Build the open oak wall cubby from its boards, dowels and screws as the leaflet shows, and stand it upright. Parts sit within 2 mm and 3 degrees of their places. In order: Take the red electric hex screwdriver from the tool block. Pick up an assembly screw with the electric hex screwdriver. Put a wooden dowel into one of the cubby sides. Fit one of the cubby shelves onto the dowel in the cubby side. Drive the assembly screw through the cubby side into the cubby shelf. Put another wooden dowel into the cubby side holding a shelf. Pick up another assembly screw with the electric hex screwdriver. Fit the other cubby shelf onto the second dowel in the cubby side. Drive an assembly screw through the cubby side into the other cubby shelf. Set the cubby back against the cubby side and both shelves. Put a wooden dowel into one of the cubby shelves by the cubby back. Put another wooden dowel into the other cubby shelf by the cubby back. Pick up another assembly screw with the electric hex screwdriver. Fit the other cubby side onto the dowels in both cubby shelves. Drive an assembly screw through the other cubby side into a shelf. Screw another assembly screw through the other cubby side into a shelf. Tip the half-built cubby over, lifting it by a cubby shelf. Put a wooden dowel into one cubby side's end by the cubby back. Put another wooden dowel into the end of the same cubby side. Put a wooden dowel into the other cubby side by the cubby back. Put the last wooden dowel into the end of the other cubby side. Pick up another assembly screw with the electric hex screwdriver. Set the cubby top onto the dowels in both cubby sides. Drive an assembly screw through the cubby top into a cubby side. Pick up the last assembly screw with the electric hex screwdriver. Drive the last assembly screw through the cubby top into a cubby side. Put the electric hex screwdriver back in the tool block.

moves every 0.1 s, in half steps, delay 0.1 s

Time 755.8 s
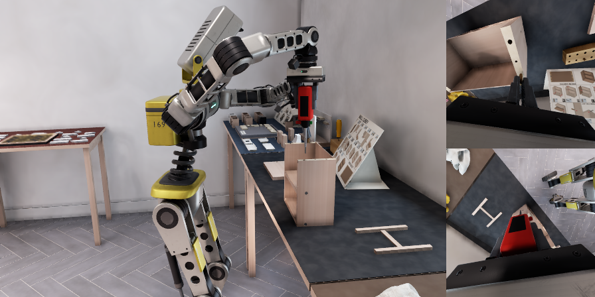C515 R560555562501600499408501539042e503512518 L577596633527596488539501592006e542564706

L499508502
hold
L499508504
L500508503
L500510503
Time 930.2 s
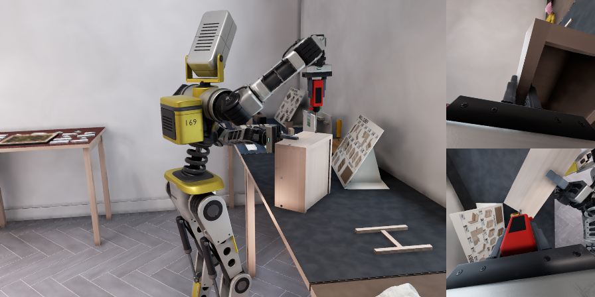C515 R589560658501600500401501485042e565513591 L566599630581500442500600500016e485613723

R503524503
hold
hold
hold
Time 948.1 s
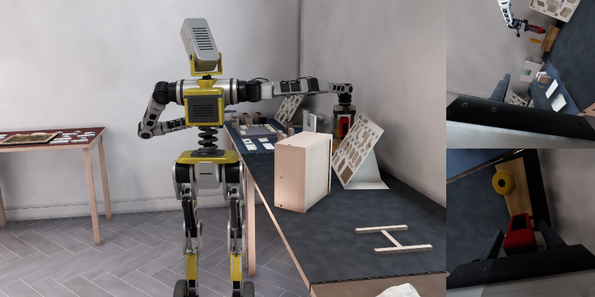C515 R656621789499600500600501501075e600558746 L507599787595499532501600500044e384612773

R499416502
R500408500
R500412500
R500432500
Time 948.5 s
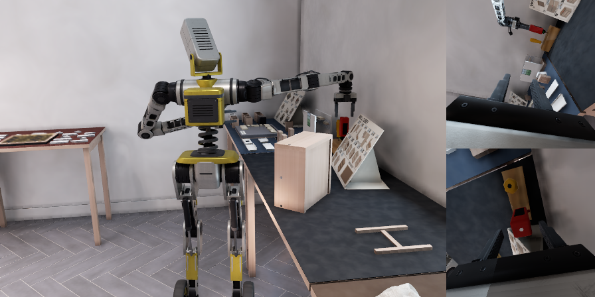C515 R656603789500600500600500501075e599552745 L507599787595499532501600500044e384612773

R500454500
R500478500
hold
R500500500
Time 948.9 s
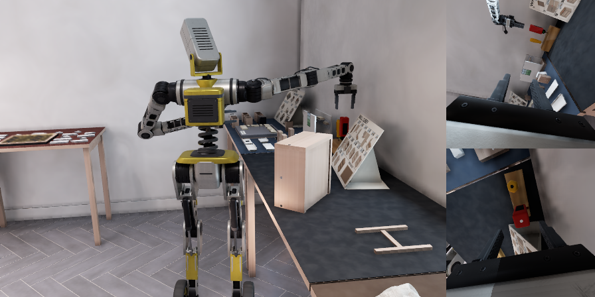C515 R656594789499600500600501501075e598548748 L507599787595499532501600500044e384612773

hold
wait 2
R500502503
hold
R502500501
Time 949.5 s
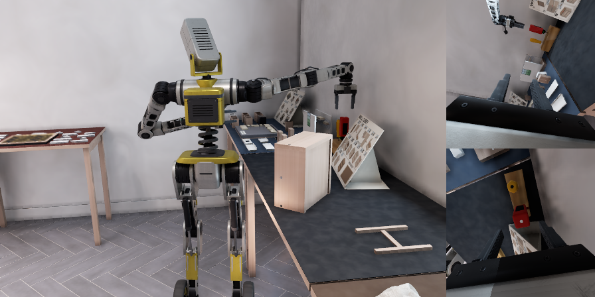C515 R656595790499600500600501501075e598548748 L507599787595499532501600500044e384612773

hold
hold
hold
hold
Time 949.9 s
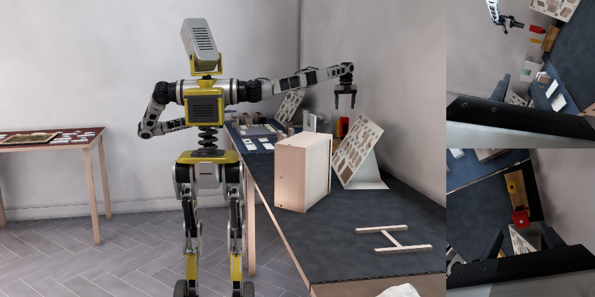C515 R656595790499600500600501501075e598548749 L507599787595499532501600500044e384612773

hold
hold
hold
hold
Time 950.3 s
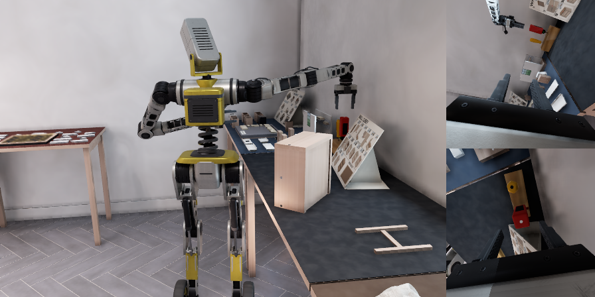C515 R656595790499600500600501501075e598548749 L507599787595499532501600500044e384612773

hold
hold
hold
hold
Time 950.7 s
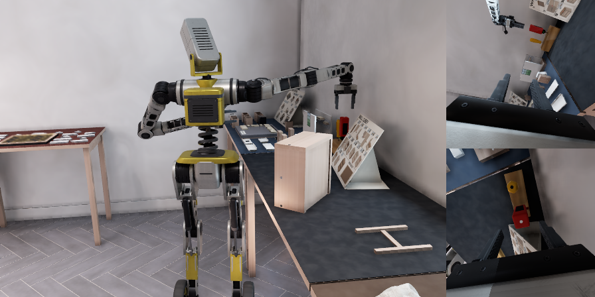C515 R656595790499600500600501501075e598548749 L507599787595499532501600500044e384612773

done
